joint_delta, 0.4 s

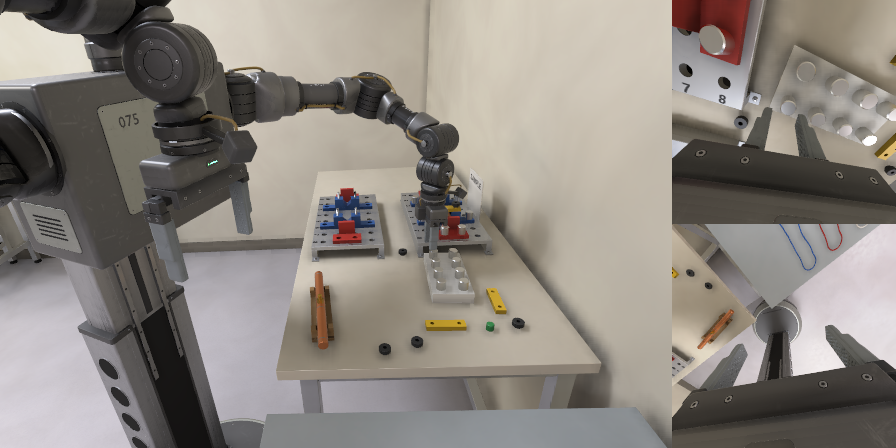R joints 119 27 -82 138 -84 33 -155, 354 -159 389, 0 0 -100, 0 -100 0, 110. L joints 83 60 -108 86 -66 -1 -34, 484 500 77, -1 0 -100, 50 -87 0, 34. Torso joints 859. Camera 680 -471 611, -40 81 -43, 90 42 -6

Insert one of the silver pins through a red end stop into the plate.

R499501499498499499497500 L496485501475504504491500
